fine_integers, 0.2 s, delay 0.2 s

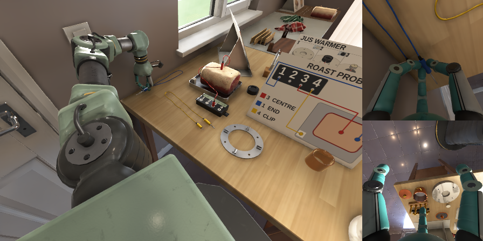R 335 -428 1123, 0 0 -100, 42 91 0, 142, tips 0 -82 147, 71 41 147, -71 41 147. L 299 761 904, 0 0 -100, 25 -97 0, 10, tips 0 17 147, 9 -7 145, -9 -7 144. Base. Head 57 48. Camera 67 67 1421, 37 56 -75, 83 -55 0
33472,-42838,112333,-6797,-30656,-11,14210,0,-8184,14667,7071,4080,14674,-7071,4081,14674,29935,76089,90354,-31124,-3919,-9,1015,0,1706,14652,862,-669,14496,-883,-697,14442,0,0,0,9880,8385

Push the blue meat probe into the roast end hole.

33433,-42847,112341,-6797,-30657,-29,14210,0,-8180,14669,7068,4078,14675,-7068,4079,14675,31346,73192,94156,-29528,3989,-330,0,0,1096,14399,617,-318,14335,-779,-381,14322,1,-15,-1,9875,8385
